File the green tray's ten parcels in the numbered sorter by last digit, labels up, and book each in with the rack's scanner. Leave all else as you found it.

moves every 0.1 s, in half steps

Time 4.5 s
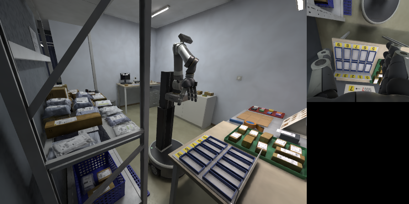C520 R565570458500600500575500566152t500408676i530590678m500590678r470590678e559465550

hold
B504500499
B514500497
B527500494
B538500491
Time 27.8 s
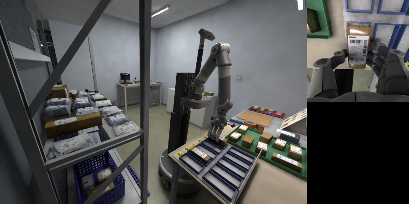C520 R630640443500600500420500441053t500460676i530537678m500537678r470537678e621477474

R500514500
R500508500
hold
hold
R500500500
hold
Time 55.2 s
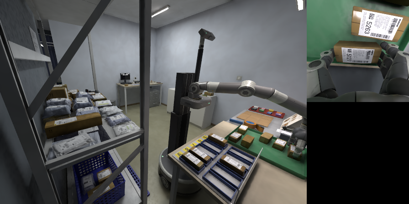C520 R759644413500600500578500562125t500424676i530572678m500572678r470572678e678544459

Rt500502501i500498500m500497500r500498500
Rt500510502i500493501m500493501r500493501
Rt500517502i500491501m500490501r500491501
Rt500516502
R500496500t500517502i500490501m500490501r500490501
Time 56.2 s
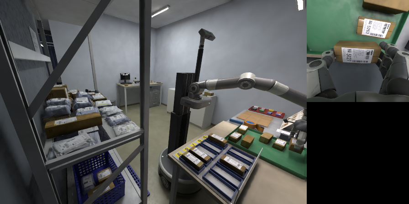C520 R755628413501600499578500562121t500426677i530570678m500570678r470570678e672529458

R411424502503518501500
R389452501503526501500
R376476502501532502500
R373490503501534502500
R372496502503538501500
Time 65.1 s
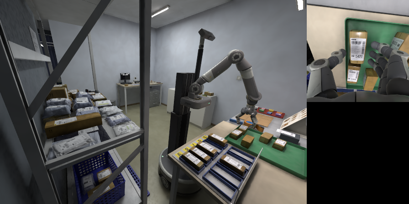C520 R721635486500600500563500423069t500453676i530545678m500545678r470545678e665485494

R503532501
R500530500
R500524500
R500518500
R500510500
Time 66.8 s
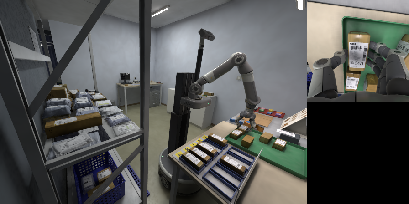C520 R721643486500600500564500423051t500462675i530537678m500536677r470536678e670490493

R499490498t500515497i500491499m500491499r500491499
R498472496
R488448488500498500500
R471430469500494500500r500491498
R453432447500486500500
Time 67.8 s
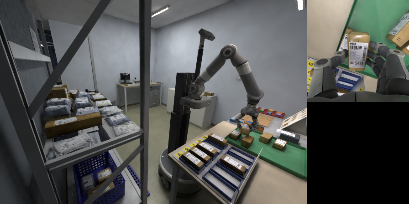C520 R696625457500600500590500456051t500462676i530536678m500536678r470535678e643477484

R419500409500446500500e435504452
R419500411501446502500e435508452
R419500411501446502500
R420500413498444501500
R420498413498446501500
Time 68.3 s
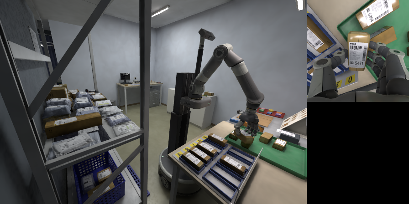C520 R673625432500600500600500508051t500462676i530536678m500536678r470535678e625479472

R419498411500448500500
R419500409500450500500
R419502411498452501500
R422504412498456501500
R423510414500464500500
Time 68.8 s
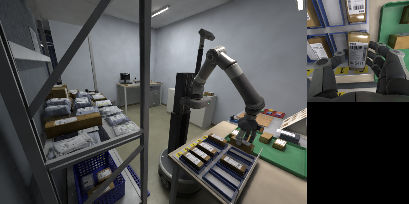C520 R651625407500600500586500551051t500462676i530536678m500536678r470535678e608486462

R429520422500474500500
R444532437498484501500
R464536459498492501500
R482534479
R494522492
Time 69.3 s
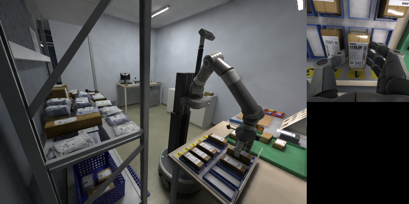C520 R639634394500600501580499560051t500462676i530536678m500536678r470535678e600496453

R500508500
R501500502498500501500
hold
hold
R499512503
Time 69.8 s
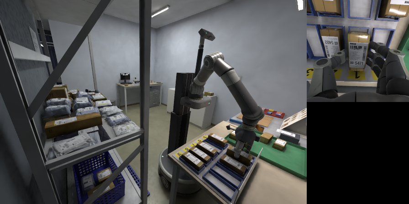C520 R639635394500600500580500560051t500462676i530536678m500536678r470535678e601496453

R499522503
R499526503
R500524500
R500520500
R501516502
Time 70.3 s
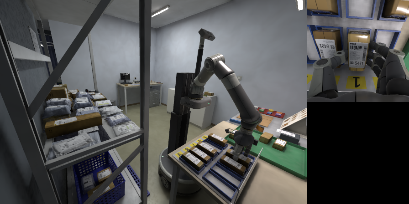C520 R639641395500600500580500560051t500462676i530536678m500536678r470535678e602500450

hold
R500500500
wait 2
R500500500t500508498i500496499m500496499r500496499
Rt500499500i500499500m500499500r500499500
Rt500498500i500502500m500502500r500501500
R500500500500498500500t500497500i500503500m500503500r500503500
Rt500498500i500504500m500504500r500504500
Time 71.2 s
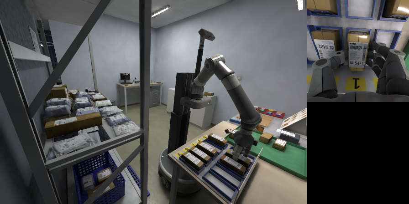C520 R639642395500600500579500561055t500459676i530538678m500537678r470537678e602500450

Rt500498500r500503500
Rt500499500r500502500
hold
R500490500r500501500
R501470502
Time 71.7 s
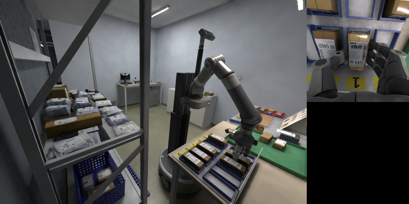C520 R639642395500600500579500561059t500458676i530540678m500540678r470540678e602500450

R523458512500506500500
R558458532500514500500e525470522
R588470547500524500500
R604486557500534500500
R609496559500544500500
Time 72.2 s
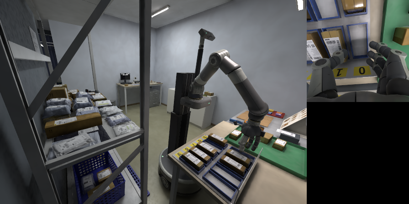C520 R660633406500600500591500541059t500458676i530540678m500540678r470540678e611492456

R609500559501550502500
R611500558500554500500
R612500560500558500500
R610500561502562499500
R609500559500564500500
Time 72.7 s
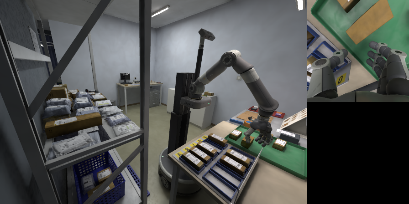C520 R691633423500600500599500486059t500458676i530540678m500540678r470540678e635491462

R609498559500562500500
R610498561499560498500
R610500561499560498500
R609500559500558500500e571518532
R608500557500552500500
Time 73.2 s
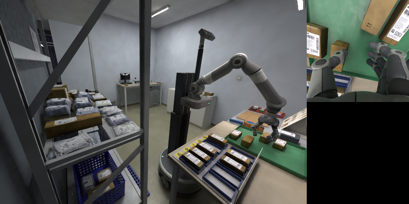C520 R721633440499600500575501434059t500458676i530540678m500540678r470540678e657494472

R608500557499546498500
R600500554499538498500
R586500547499528498500
R564504535499518498500
R541506524500508500500
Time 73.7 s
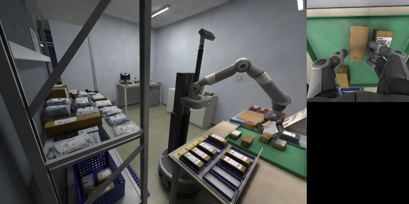C520 R744633452499600500554500416059t500458676i530540678m500540678r470540678e674501481

R523506512
R508504503499500498500
hold
hold
hold
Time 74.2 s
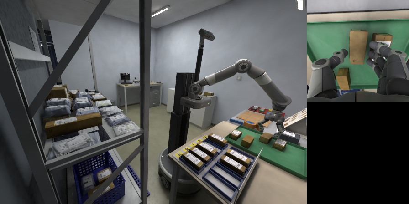C520 R747634453500600500553500415059t500458676i530540678m500540678r470540678e676502482

R500512500t500497500i500503500m500503500r500503500
R500524500
R501528502
R499526503i500501500
R497524503
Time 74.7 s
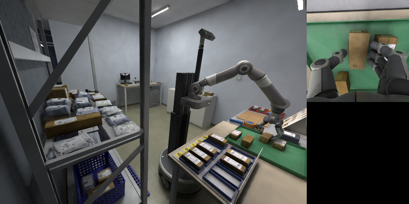C520 R747641454500600500553500415064t500455676i530543678m500543678r470543678e678506481

R497518503
R498508501
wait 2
R500500500
Rt500504500i500496500m500496500r500496500
Rt500507500i500494500m500494500r500494500
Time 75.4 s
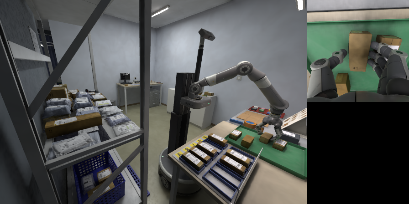C520 R746642454500600500553500415064t500455676i530543678m500543678r470543678e678507481

Rt500504500i500498500m500498500r500498500
Rt500509498i500496499m500496499r500496499
Rt500505500i500495500m500495500r500495500
hold
Rt500502500i500499500m500499500r500499500
Rt500509498i500497499m500497499r500497499
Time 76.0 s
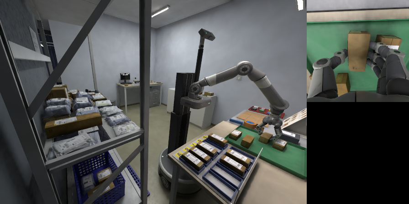C520 R746642454500600500553500415052t500462675i530537678m500537678r470537678e678507481

Rt500515496i500494498m500494498r500494498
Rt500516496
R500496500i500492499m500492499r500492499
R498482501t500515497
R496464502502502499500
R491440508502506499500
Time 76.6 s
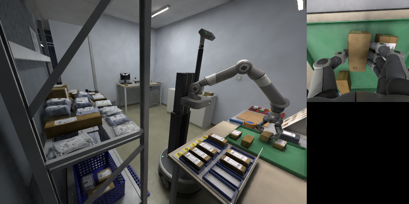C520 R746637454500600500552500414051t500463675i530537678m500537678r470537678e677504481

R485424520500514500500
R475434533500536500500
R465458544501558502500
R459484546501568502500
R460504548500566500500
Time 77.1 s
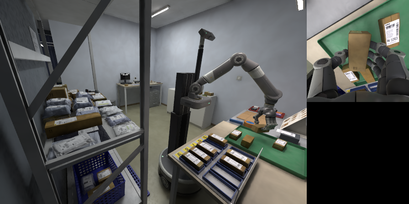C520 R737625465501600500508500400051t500463675i530537678m500537678r470537678e670490492

R463532545500550500500
R469554538501534502500
R480562524501516502500
R490554511
R495538504500500500500
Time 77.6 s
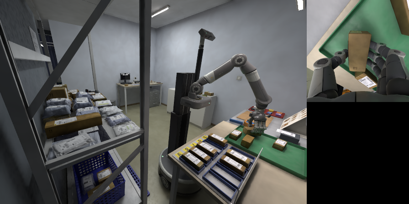C520 R731639472500600500486500401051t500463675i530537678m500537678r470537678e674492496

R498526501
R500512500
hold
hold
hold
hold
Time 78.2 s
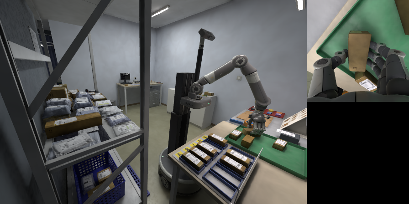C520 R731641472500600500486500401051t500463675i530537678m500537678r470537678e676494495

R499500492514500498500e480510450
R497500484531500495500e463520407
R495498474537502495500
R496496476537500495500
R497498479537500495500
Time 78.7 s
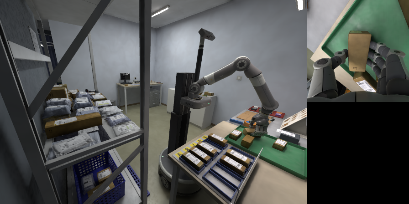C520 R730641469503597524486524404051t500463675i530537678m500537678r470537678e668499476

R497498477539500494500
R496500476538500492500
R497502477538502492500
R497504479537502495500
R497506477537500495500
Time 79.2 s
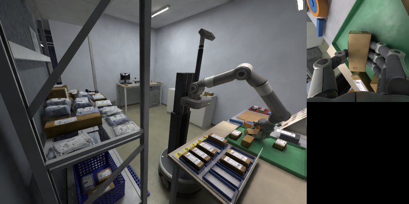C520 R730641463508583556488556418051t500463675i530537678m500537678r470537678e661515457

R495508478537500495500
R496510480539500494500
R496512480539500494500
R496512482534500494500
R498508490520502496500
